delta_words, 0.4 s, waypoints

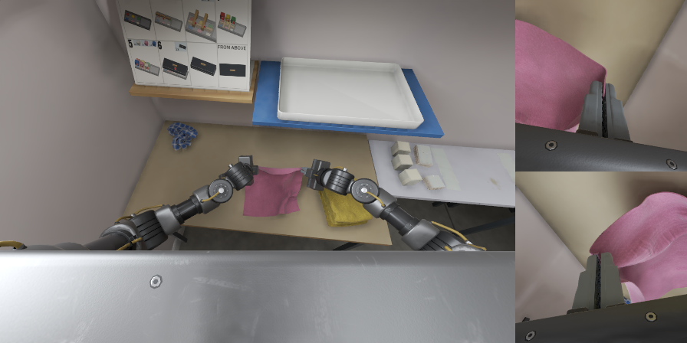R 198 719 421, -33 71 63, -22 59 -78, 3. L -29 718 439, 15 75 64, -4 -64 77, 2. Base. Head 0 60. Camera 1619, 0 87 50, 100 0 0

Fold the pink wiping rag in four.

R right 2 down 31 away 28 tipnear 6 ccw 1 tipright 3 open 3 L right 3 down 32 away 28 tipnear 5 cw 2 tipleft 4 close 2 B500500500
